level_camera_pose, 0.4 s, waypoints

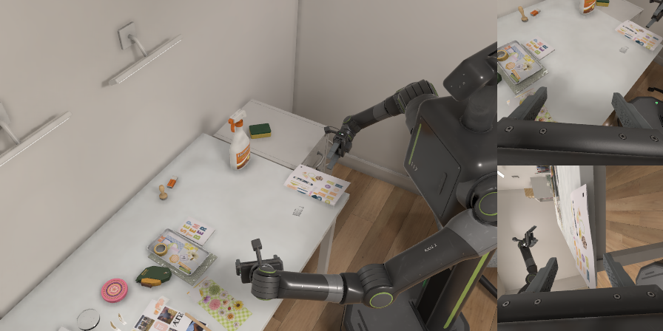R 304 1341 1396, -53 25 -81, 13 97 21, 69. L 0 1175 803, -10 64 76, 99 0 13, 100. Camera 1436, -1 70 72, 100 2 0
R576835599447525419513597521069 L500794451490564576599500513100

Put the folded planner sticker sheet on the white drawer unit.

R576843598447520418511598517070
